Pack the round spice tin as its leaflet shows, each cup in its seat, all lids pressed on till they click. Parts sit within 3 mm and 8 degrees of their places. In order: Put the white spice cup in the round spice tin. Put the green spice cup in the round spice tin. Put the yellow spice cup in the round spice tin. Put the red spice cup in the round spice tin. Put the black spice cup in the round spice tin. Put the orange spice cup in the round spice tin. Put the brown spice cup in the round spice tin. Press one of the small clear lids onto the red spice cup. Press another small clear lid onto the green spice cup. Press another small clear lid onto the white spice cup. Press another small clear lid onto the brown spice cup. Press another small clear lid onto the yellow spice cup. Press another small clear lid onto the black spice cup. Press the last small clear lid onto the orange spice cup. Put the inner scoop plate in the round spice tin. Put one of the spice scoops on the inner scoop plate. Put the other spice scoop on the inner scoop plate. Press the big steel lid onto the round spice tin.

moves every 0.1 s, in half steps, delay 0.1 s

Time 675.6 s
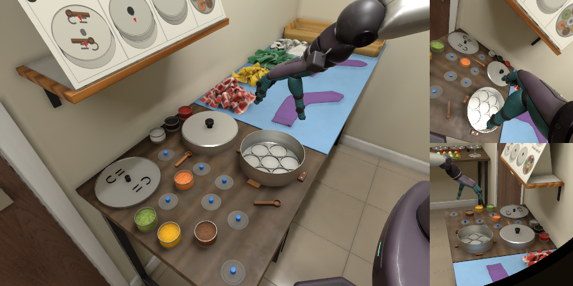C542 R536588381500600500422500562096t515488623i521606624m504606625r487607622l472604602e641509346

hold
R500500498 B504497503
B515490511
R500500502 B526482520
B531479524
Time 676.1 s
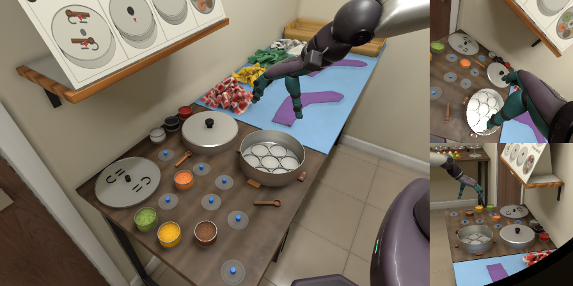C542 R533587383500600500420500560096t515488623i521606624m504606625r487607622l472604602e639508350

B526482519
B513491510
hold
hold
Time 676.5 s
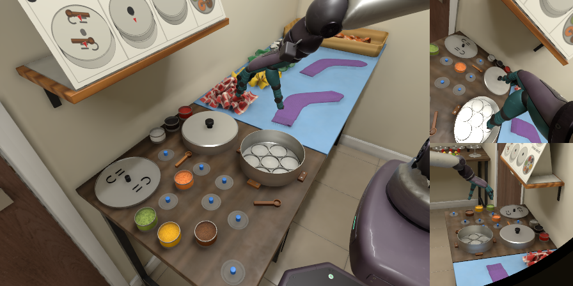C542 R525588392500600499418500557096t515488623i521606624m504606625r487607622l472604602e633509363

hold
hold
hold
hold
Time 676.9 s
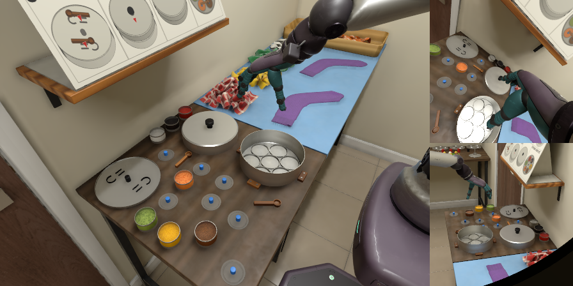C542 R526588390500600500418500557096t515488623i521606624m504606625r487607622l472604602e633509362

hold
hold
Ri499500500m500495500r500499500
Ri497500500m500471496r500482501l500495503
Ri495500500m501447477r501452490l503467506
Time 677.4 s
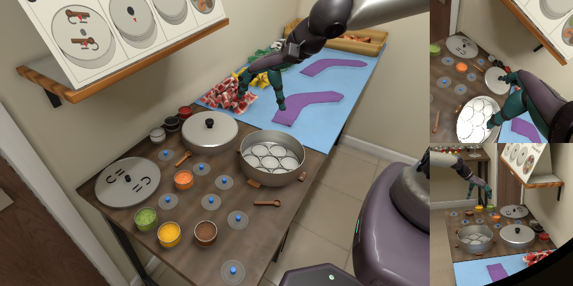C542 R526588390500600500418500557096t515488623i520606624m504596625r487602622l472603603e633509362

Rm502448460r502438461l507440489
Ri497500500m502470456r502457450l507444460
Rm501490472r501484462l502472455
Rm500499489r501498481
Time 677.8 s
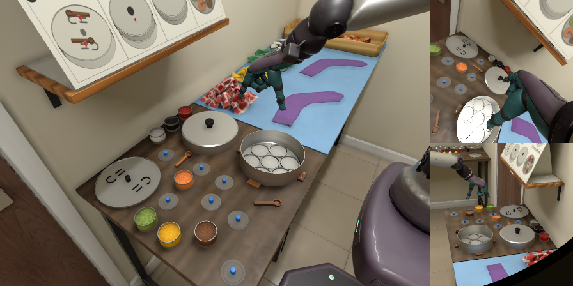C542 R526588390500600500418500557071t515488623i515605624m506544578r490540574l478538571e633509362

Rm500499497l501500492
R500498500t500504501i500493501r500500496l501500496
R498486500t500512501i500484501
R492474502t500513501i500485501
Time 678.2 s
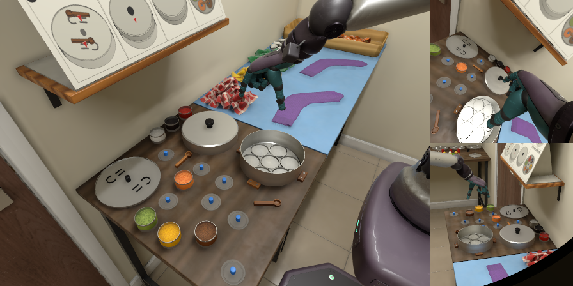C542 R526587390500600500418500557062t515493624i515596625m506543575r490540567l479539561e633509362

R472478511500498500500t500513500i500494500
R449494522500494500500t500503500i500495500r500500499l500500499
R423522535500492500500t500515500i501482499m500500498r500500498l500500498e425508559
R406546544500490500500t500507500i500494500m500500499r500500499l500500499e405518576
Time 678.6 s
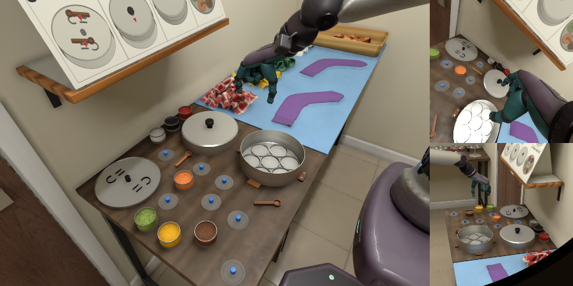C542 R518586393500600500416500554043t515505625i515583625m506543574r490540566l478539559e627509367

R398564548500490500500t500501500i500504500m500501500r500500501e396532585
R394572551500490500500m500500501r500500501e394544587
R394574549502490502500l501500501e395556583
R394574549502490502500e397566577
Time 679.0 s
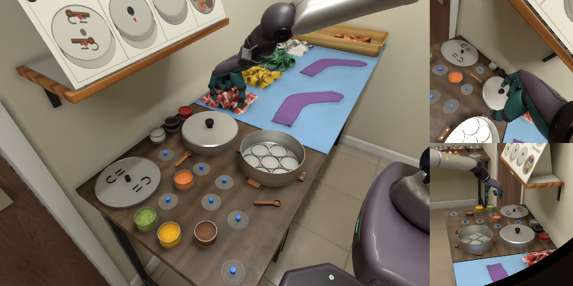C542 R500597402501600499413501549043t515507625i515587625m506544574r490540566l479539559e609516382

R396574549502490502500e399574568
R396574549502490502500e401582562
R396574549502490502500e402588554
R396574549502490502500e402592546
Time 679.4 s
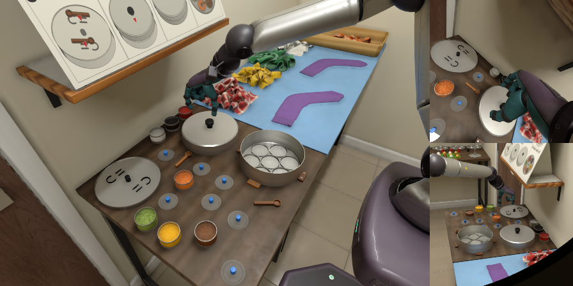C542 R482610410500600499410501544043t515507625i515587625m506543574r490540566l479539560e591530394

R396574551502490502500e401598536
R394574551502490502500e399606528
R394574549500490502500
R396574549500490502500
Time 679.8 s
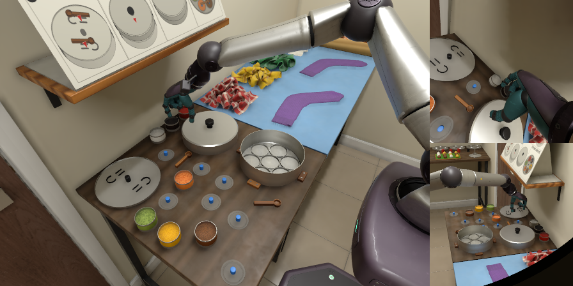C542 R463623419500600499407501538043t515507625i515587625m506543574r490540566l479539560e574547399

R402570546502490500500
R412564544502492502500
R431550533502494502500
R455536524502496502500
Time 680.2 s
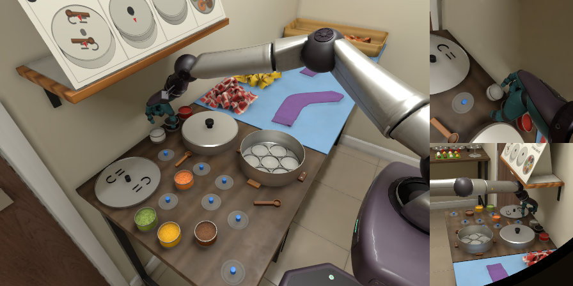C542 R448633426501600500406501533043t515507625i515587625m506543574r490540566l479539560e561560398

R477518513
hold
hold
hold
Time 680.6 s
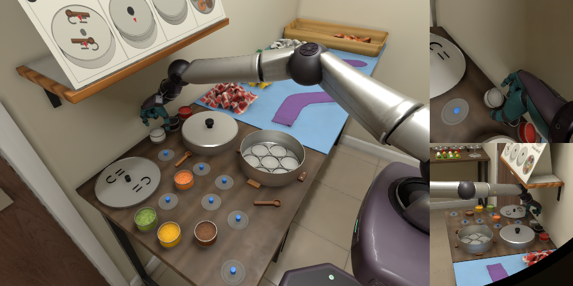C542 R444637428500600500405500532043t515507625i515587625m506543574r490540566l479539560e554567395

hold
hold
hold
R502496498
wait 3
R494498508
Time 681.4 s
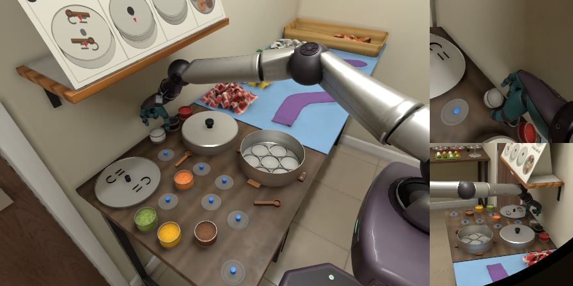C542 R444636428500600500405500532043t515507625i515587625m506543574r490540566l479539560e554567395

R487498517
R487498515
hold
hold
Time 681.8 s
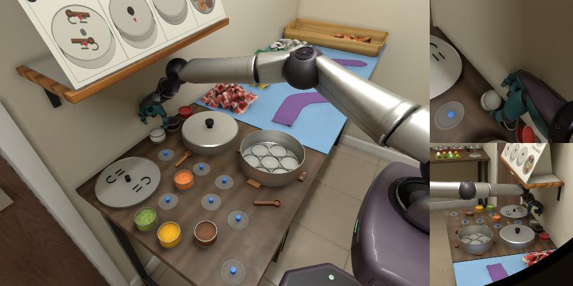C542 R442636430500600500405500532043t515507625i515587625m506543574r490540566l479539560e551569394

hold
R502516500
R502532500
R502546500e492538498
R502546500t500505500i500494500
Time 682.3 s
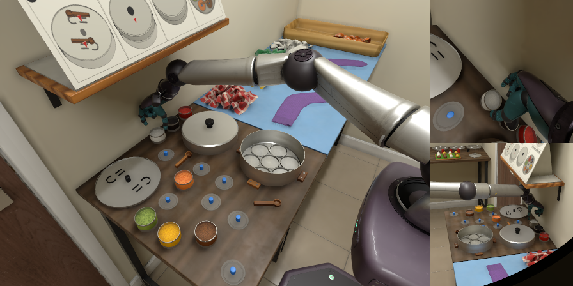C542 R442639430500600500405500532043t515507625i515587625m506543574r490540566l479539560e551571393

R502538500
R502526500i500494500
R502514498t500503500i500495500
Rt500503500
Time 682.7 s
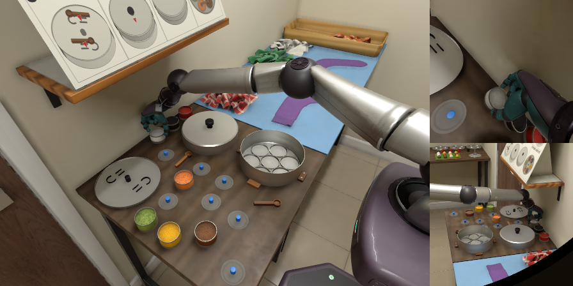C542 R442646430500600500405500532036t515511625i515581625m506543574r490540566l479539560e550576393

Rt500499500i499500500
Rt500507499i500492499m500500499r500500499l500500499
Rt501515498i501484498m500500497r500500497l500500497
Rt501521497i502478496
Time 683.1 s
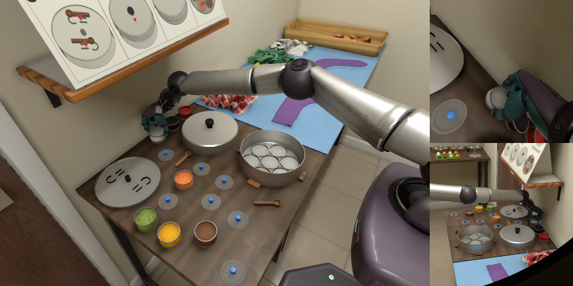C542 R442647430500600500405500532034t515512624i515579625m506543574r490540566l479539559e550576393

Rm500500497r500500497l501500497
Rt501523496i503477495m500500497r500500497l501501498
R504488500i503478496m500500497l501501498
R506472498m500500497r500500497l500500498
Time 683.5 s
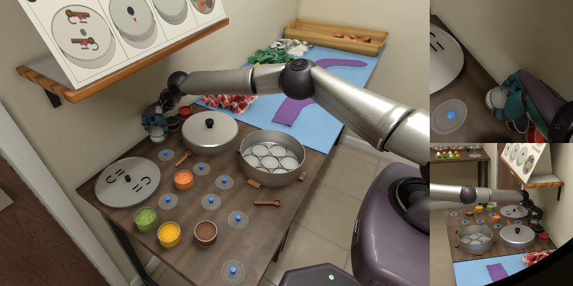C542 R442647430500600500405500532032t515513624i515578625m506544570r490540562l479540556e550576393

R518448493500496500500t501521497m500500497l500500498
R541426484498492500500t501520497i502479496m500500497r500501497l500500498
R573418475498488500500t501519497i502480496m500500497l500501498
R601428468498482498500t501518498i502482497m500500497r500501498l500501498e614436543
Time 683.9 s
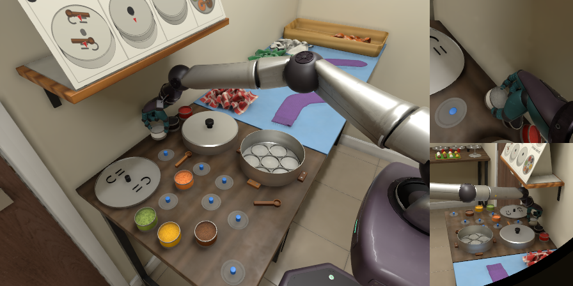C542 R444640429500600500405500530032t515513624i515578625m506544566r490540559l479540553e554571395

R618446459498480498500t501517498m500501498r500501498e628446540
R628462456498476498500i501483497l500501499e632460534
R632474454498476498500t501517498m500501499r500501499e635466524
R634484452498476498500e633476516
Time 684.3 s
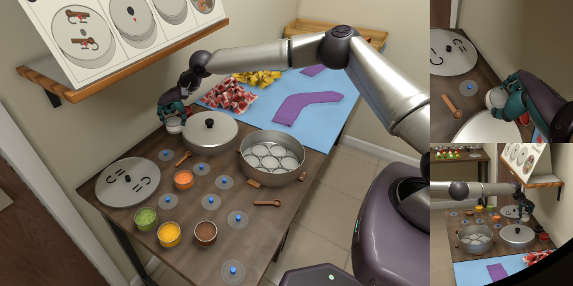C542 R462630424501600500402501520033t515513624i516578625m506544563r490541557l478541551e575560402

R634490452496476498500e630486508
R634492452496476498500r499502499e628496502
R634492452496474498500e630500494
R634494452496474498500t500516498e626508489
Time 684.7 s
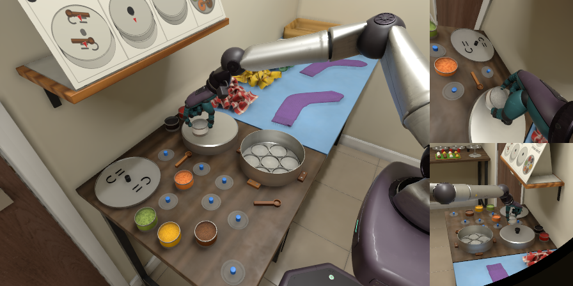C542 R488627415502600499400502504033t515513624i515578625m506545563r490543556l478542551e603556404

R634494452496474498500e625510481
R634494452496476498500e625514473
R634494452498476498500e623516465
R634494452498476498500e622520457
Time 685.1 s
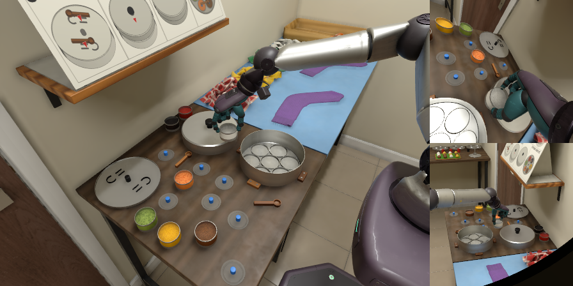C542 R508627408503600498400502491033t515513624i515578625m506545563r490543556l478542551e620556402

R628496452496476498500e612522453
R620498457496478498500e604524449
R599506464496482498500e586524454
R569512473498486500500
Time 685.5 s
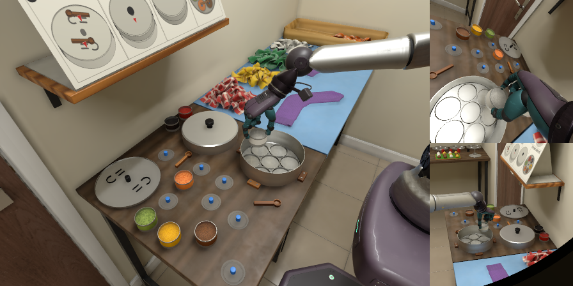C542 R533626400504600497403503476033t515513624i515578625m506545563r490543556l478542551e644561392

R539514482
hold
hold
hold
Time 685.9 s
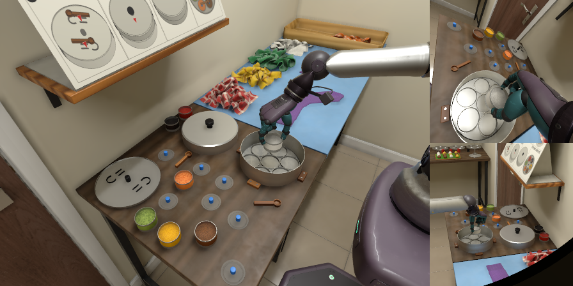C542 R540628398504600497404503472033t515513624i515578625m506545563r490543556l478542551e648563389

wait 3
R500500498
hold
hold
R500522500498500502500
R500544500
